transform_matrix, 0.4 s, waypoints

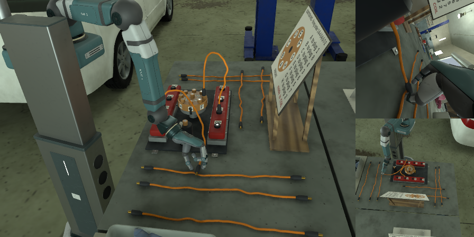R -68 -569 880, -38 -27 -88, 23 -95 19, 17, tips 15 25 124, 16 69 126, 6 43 74. Base. Camera -868 -917 1660, 75 38 -55, 41 -91 -7
matrix: 0.895 0.226 -0.384 -0.068 0.125 -0.955 -0.270 -0.569 -0.428 0.194 -0.883 0.880; gripper: 0.017; thumb: 0.015 0.025 0.124; index: 0.016 0.069 0.126; middle: 0.006 0.043 0.074
base: 0.000 0.000 0.000

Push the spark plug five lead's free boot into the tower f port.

matrix: 0.895 0.227 -0.384 -0.068 0.125 -0.954 -0.273 -0.569 -0.428 0.196 -0.882 0.872; thumb: 0.016 0.026 0.124; index: 0.015 0.069 0.126; middle: 0.006 0.044 0.074
